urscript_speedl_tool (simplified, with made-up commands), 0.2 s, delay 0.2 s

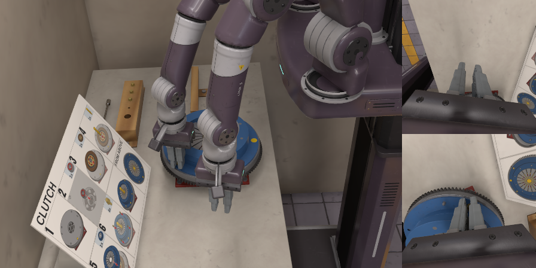R -114 934 988, 1 100 0, -97 1 25, 9. L -4 868 776, 0 100 0, -97 0 25, 18. Base. Camera 1023, -4 65 76, 100 6 0

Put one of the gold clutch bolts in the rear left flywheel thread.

right: speedl(in_tool([-0.001, -0.001, -0.011, 0.00, 0.00, 0.00]), a=5)
right: rq_move(190)
left: speedl(in_tool([0.000, 0.000, 0.000, 0.00, 0.00, 0.00]), a=5)
left: rq_move(206)
set_base([0.000, 0.000, 0.00])
